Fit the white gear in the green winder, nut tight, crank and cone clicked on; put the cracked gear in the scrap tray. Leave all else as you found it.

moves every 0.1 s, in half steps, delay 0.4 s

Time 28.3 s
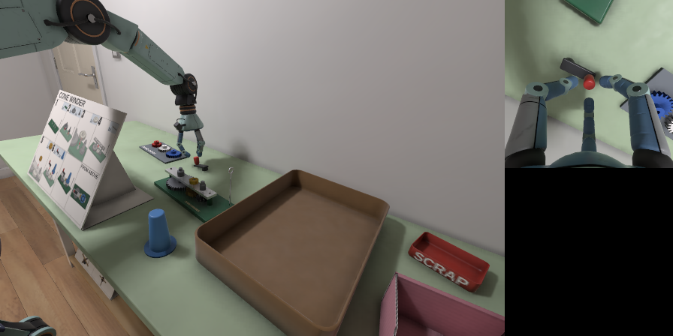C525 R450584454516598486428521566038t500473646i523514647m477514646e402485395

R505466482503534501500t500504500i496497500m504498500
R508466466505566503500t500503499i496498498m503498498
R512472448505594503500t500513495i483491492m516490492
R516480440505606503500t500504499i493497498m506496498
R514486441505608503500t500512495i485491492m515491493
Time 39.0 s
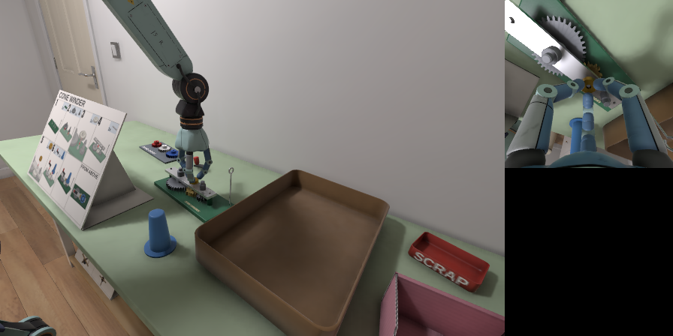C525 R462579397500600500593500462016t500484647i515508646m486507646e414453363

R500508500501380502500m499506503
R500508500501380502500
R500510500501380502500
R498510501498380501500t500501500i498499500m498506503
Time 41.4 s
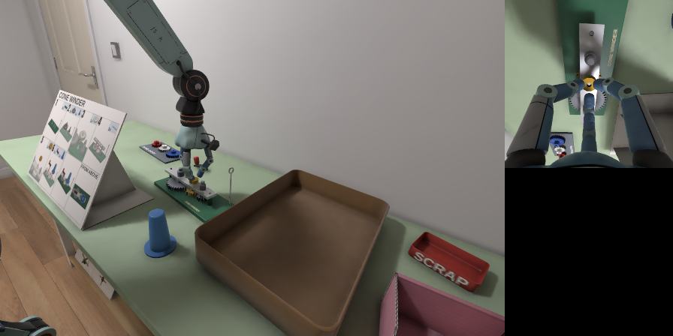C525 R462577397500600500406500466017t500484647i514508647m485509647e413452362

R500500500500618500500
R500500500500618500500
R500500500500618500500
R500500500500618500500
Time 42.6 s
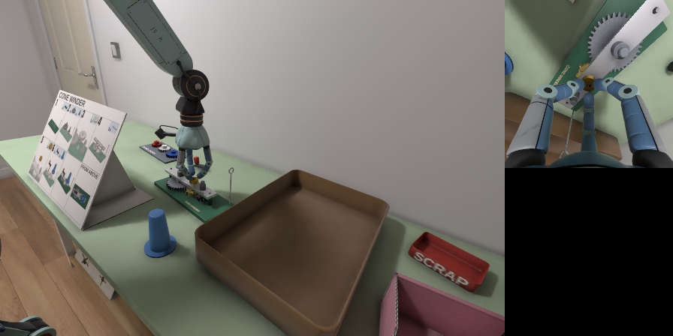C525 R462577397500600500553500585017t500484647i514508647m485508647e413452362

R500500500500618500500
R500500500500616500500
R500500500500616500500
R500500500500616500500
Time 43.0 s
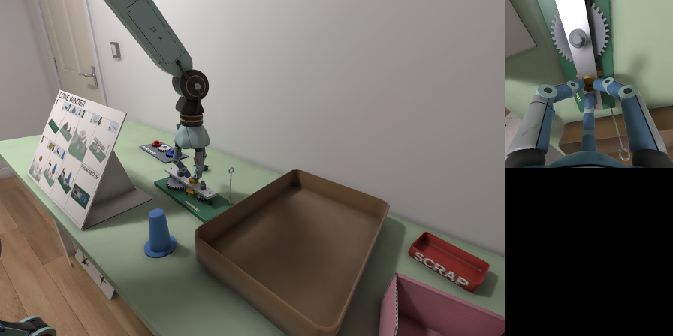C525 R462577397500600500600500500017t500484647i514508647m485508647e413452362

R500500500499614498500
R500500500499616498500
R500500500500618500500
R500500500500618500500
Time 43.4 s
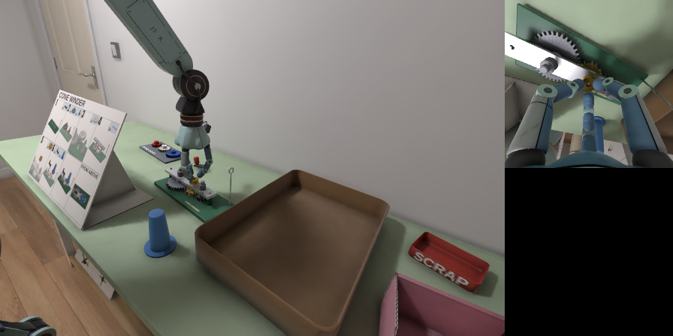C525 R462577397500600500562500421017t500484647i514508647m485508647e413452362

R500502500500610500500
R500510500500568500500
R500518500500514500500
R500514500500454500500
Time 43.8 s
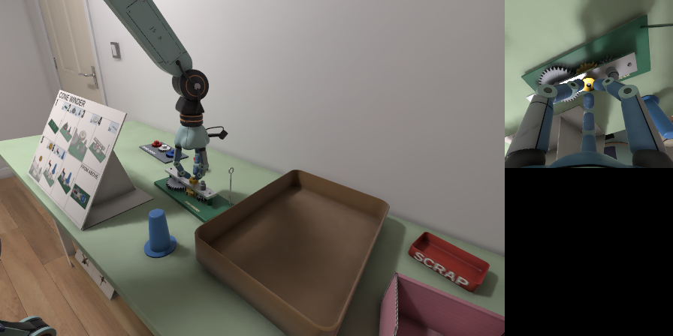C525 R462577397500600500478500402017t500484647i514508647m485508647e413452362

R500508500500406500500
R500508500500386500500
R500508500500380500500i501500500
R500508500500380500500t500499500m501502501
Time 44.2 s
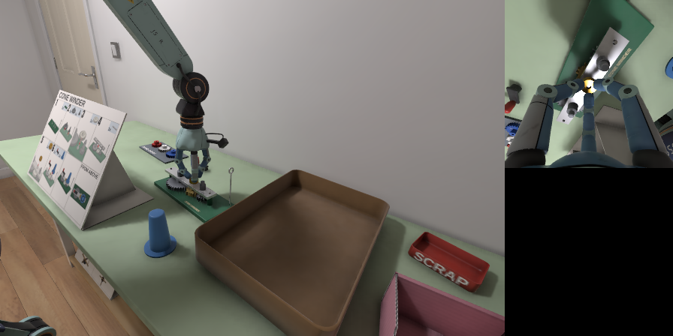C525 R462579397500600500434500425016t500484647i514508647m486508646e414453363

R500508500500380500500
R500508500500380500500
R500508500500380500500i501499500m501503501
R500508500500380500500
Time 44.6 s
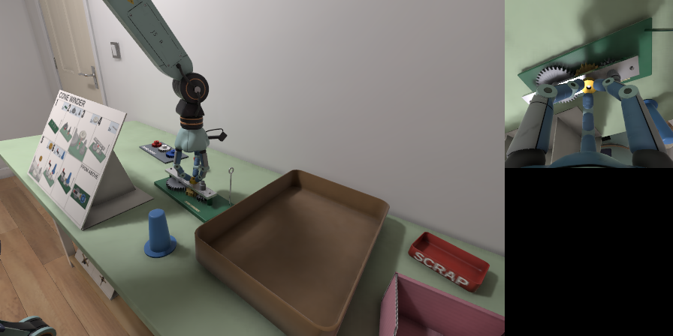C525 R462579397500600500506500400016t500484647i514509647m485507646e414453363

R501508502500380500500
R501508502500380500500
R501508502500380500500m500504502
R501508502499380503500
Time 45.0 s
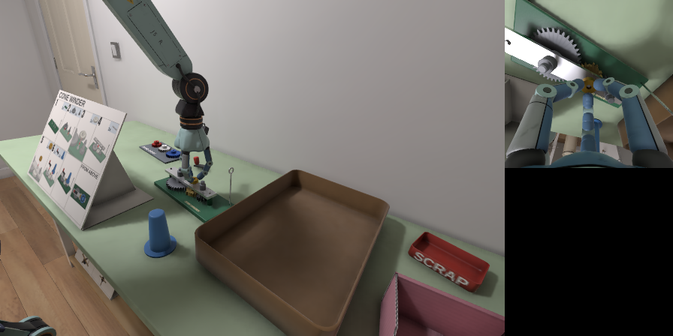C525 R462579397500600500582500442017t500483646i514509646m486507646e414453363

R500508500499380503500t500501501
R500508500501380502500i500500501
R500508500500382500500m500505502
R500508500500380500500
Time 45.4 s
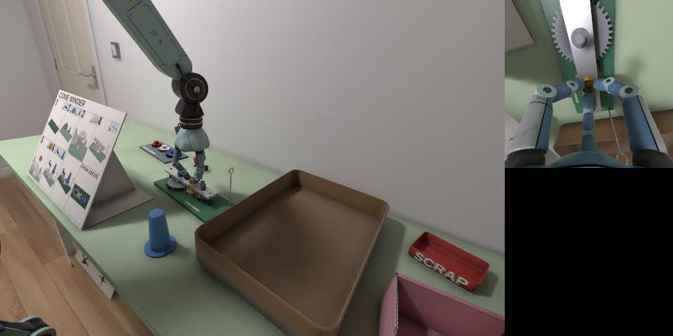C525 R462579397501600500599499517017t500483646i515508646m486507646e414453363

R499508503501380502500i499499500m499505502
R499510503499380503500t500500499
R500510500498382501500
R498510501500382500500
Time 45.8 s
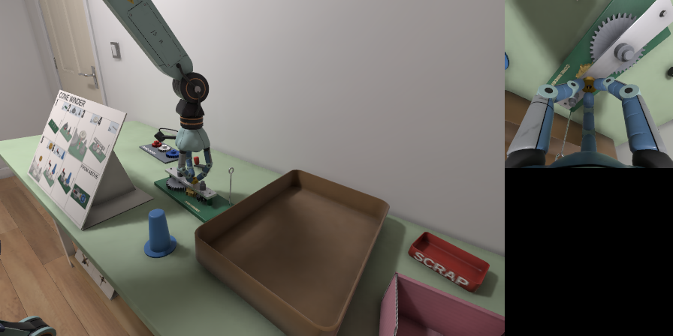C525 R462578397500600500538500593016t500484647i515508647m487508646e414453363

R498510501500380500500i498499500m498505502
R499510498498382501500
R499510498498382501500
R500510500498380501500i498499499m498505501
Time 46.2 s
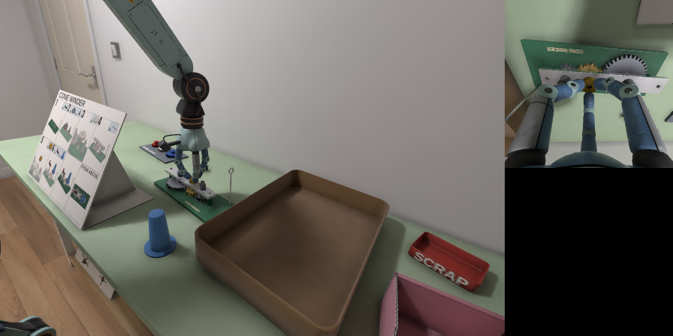C525 R462578397500600500451500587016t500484647i515508647m487508647e414453363

R500508500500388500500
R497498499500430500500
R499490498500474500500
R500490500m499501500
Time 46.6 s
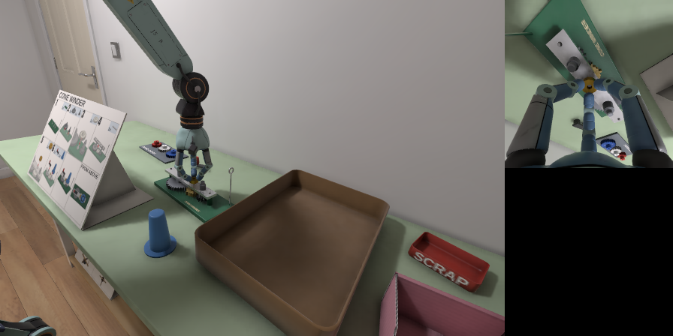C525 R462578397500600500401500517017t500484646i515509647m486508647e414453363

R500494500i501500500m501497499
Rm501496499
hold
R500500500500508500500
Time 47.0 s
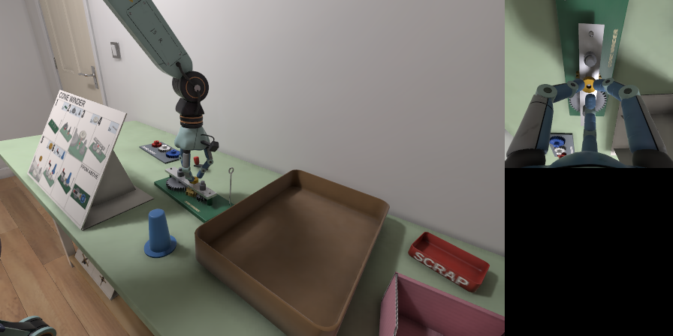C525 R462577397500600500407500464018t500484646i513508646m485512647e413452362

R500500500500550500500
R500500500500594500500
R500500500500612500500
R500500500500616500500
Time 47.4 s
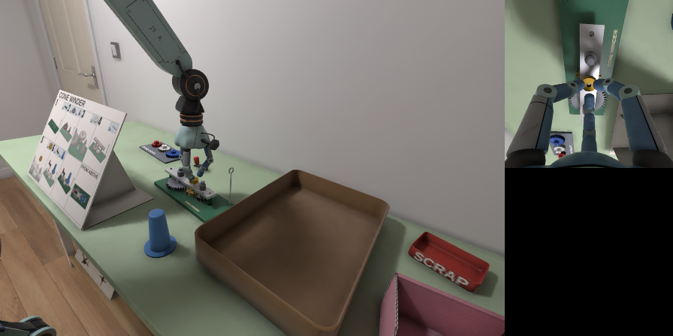C525 R462577397500600500407500464017t500484646i514508646m485509647e413452362

R500500500500618500500
R500500500500618500500
R500502500500618500500
R500502500500618500500
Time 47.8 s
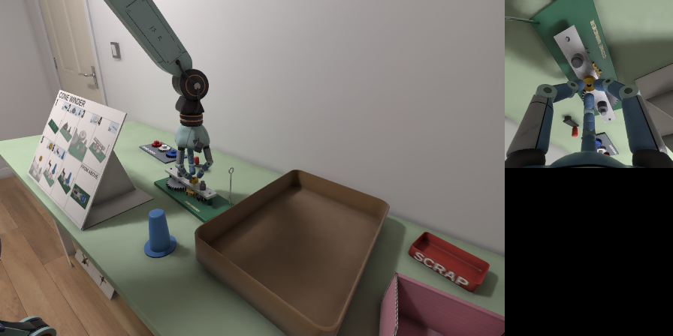C525 R462577397500600500402500522017t500484646i514508646m485509647e413452362

R500500500500618500500
R500500500500618500500
R500500500500620500500
R500500500500616500500
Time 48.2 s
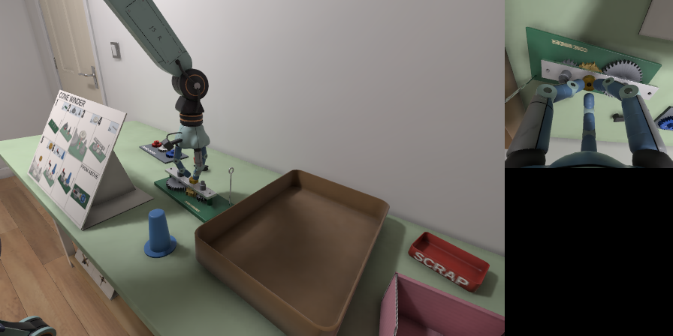C525 R462577397500600500456500590017t500484646i514508646m485509647e413452362

R500500500500618500500
R500500500502618499500
R500500500502616499500
R500500500500616500500
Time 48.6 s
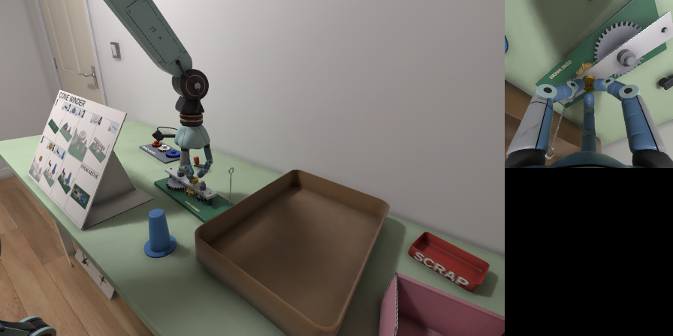C525 R462577397500600500543500590017t500484646i514508646m485509647e413452362

R500500500500616500500
R500500500500616500500
R500500500500618500500
R500500500500618500500
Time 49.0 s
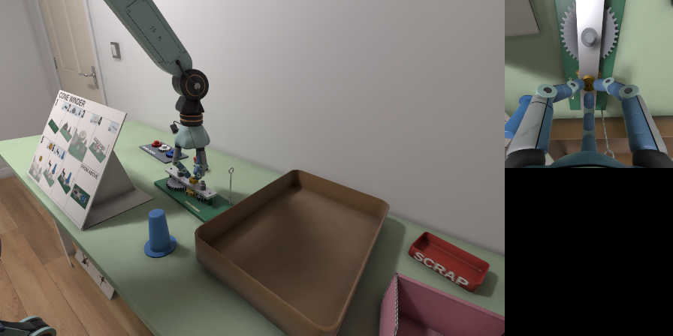C525 R462577397500600500598500522017t500484646i514508646m485509647e413452362

R500500500500618500500
R500500500499616498500
R500500500499618498500
R500500500500618500500
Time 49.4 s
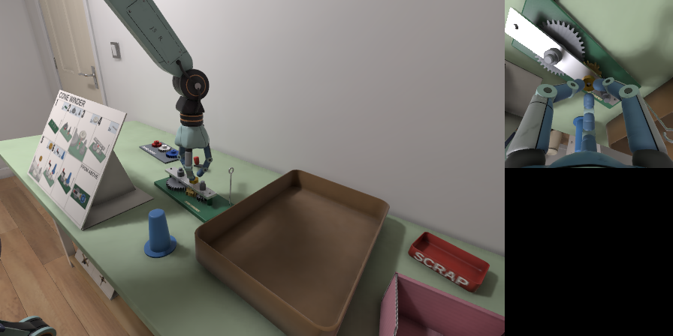C525 R462577397500600500579500438017t500484646i514508646m485509647e413452362

R500500500500618500500
R500502500500610500500
R500510500500568500500
R500518500500516500500
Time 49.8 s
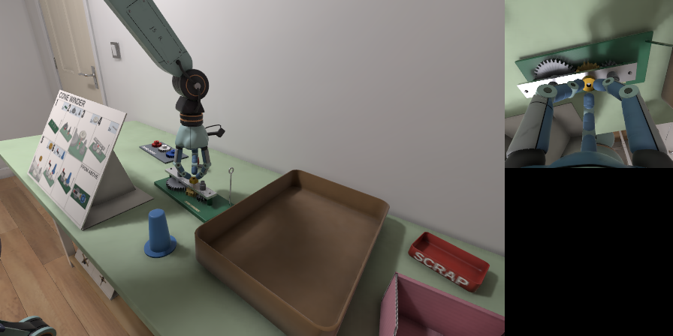C525 R462577397500600500501500400017t500484646i514508646m485509647e413452362

R500514500500454500500
R500508500500404500500
R500508500500384500500i501499501m501500500
R498506501500382500500
